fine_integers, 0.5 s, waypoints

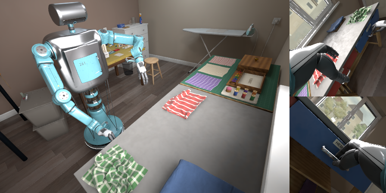R 580 -202 678, 70 0 -71, 71 0 70, 0, tips 15 38 123, 21 51 125, 1 51 124. L 501 204 949, 3 -2 -100, -90 43 -4, 81, tips 15 1 124, 21 -94 125, 4 -95 125. Base. Camera 1138 -483 1461, -55 60 -58, 77 63 -7
57957,-20177,67802,17645,17665,7291,0,1478,3843,12342,2075,5149,12539,148,5119,12391,50133,20372,94897,-16734,26392,-589,8081,1521,128,12431,2093,-9436,12549,419,-9471,12517,0,0,0

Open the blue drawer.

43021,-20350,68028,17607,17630,7290,0,2074,7603,10191,1863,2402,10960,451,4128,11783,50007,20410,94967,-16723,26393,-592,8093,1487,119,12426,2098,-9506,12548,418,-9435,12517,-4,3,-2
